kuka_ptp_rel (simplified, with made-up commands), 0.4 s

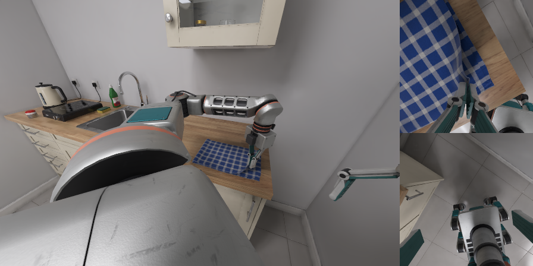R joints 118 5 -87 93 -102 115 -129, 416 44 1132, 0 0 -100, 0 -100 0, 144. L joints 93 67 -87 113 -126 115 9, 482 392 965, 0 0 -100, 1 -100 0, 2. Torso joints 283. Camera 87 82 1393, 35 78 -51, 91 -41 0

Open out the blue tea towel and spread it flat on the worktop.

R: GRIP(144.0)
L: PTP_REL {A1 -3.18, A2 -1.81, A3 0.04, A4 0.95, A5 -0.75, A6 -2.97, A7 4.30}
L: GRIP(24.9)
